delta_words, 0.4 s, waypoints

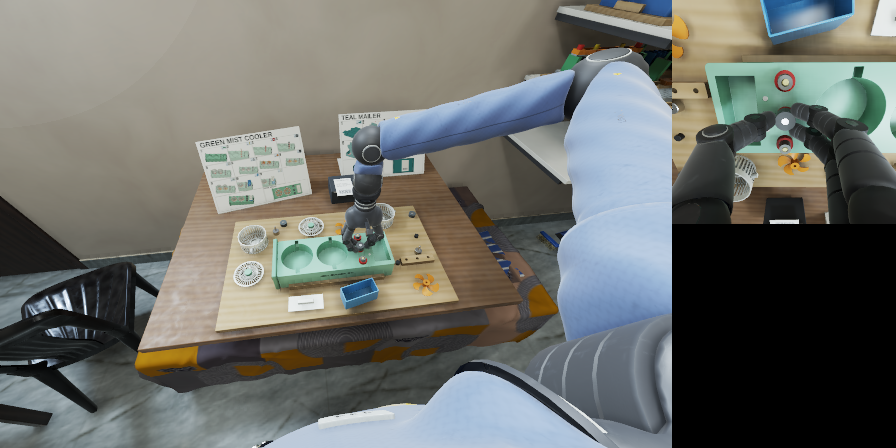R 81 675 537, 0 100 0, -100 0 -7, 17, tips 0 -21 176, 15 18 178, -15 18 178. Base. Head -18 47. Camera 1590, 0 73 68, 100 0 0

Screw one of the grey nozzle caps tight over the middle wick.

R near 1 cw 21 close 16t500537479i500472487m500471486 B500500500
